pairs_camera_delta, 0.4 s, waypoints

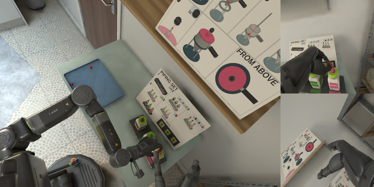R 104 195 496, 22 -91 35, 96 15 -22, 96, tips 15 -12 123, 21 106 124, 4 106 125, -13 107 122, -28 104 102. L 89 285 830, 51 47 72, -63 77 -5, 2, tips 16 -36 124, 16 -61 125, 6 -45 63, -10 -43 56, -22 -42 51. Base. Camera 1067, 13 -44 -89

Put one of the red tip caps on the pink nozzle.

R: position x=+0 y=+0 z=+0 rotation rx=+0.1 ry=+0.1 rz=+0.1 | L: position x=+9 y=+8 z=+0 rotation rx=-1.3 ry=+0.3 rz=-0.3 grip=-2 thumb thumb_x=+0 thumb_y=-7 thumb_z=-3 index index_x=+1 index_y=+7 index_z=-2 middle middle_x=+0 middle_y=+0 middle_z=+0 ring ring_x=+0 ring_y=+0 ring_z=+0 little little_x=+1 little_y=+1 little_z=+1 | base forward=+0 left=+0 turn_left=+0.0
